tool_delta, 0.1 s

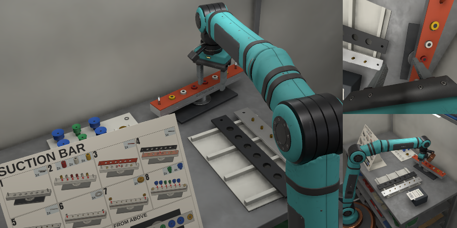R 97 725 1160, 0 100 0, -85 0 53, 68. Base. Camera 849, -3 59 81, 100 4 0

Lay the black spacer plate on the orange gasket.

R540436508500500462500 B500500500
